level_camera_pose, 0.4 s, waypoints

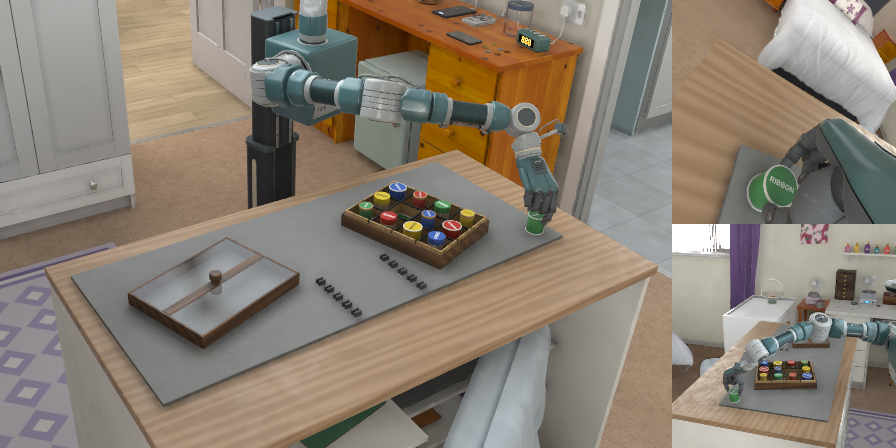R 508 914 1577, 0 100 0, 36 -1 -93, 23, tips 15 20 124, 15 72 125, 7 44 69, -10 40 62, -21 39 56. Base. Camera 1913, 2 52 85, 100 -4 0
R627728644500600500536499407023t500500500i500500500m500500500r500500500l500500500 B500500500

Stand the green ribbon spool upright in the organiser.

R627726644500600500536499407008t502515497i501485497m500500496r500501496l500500498
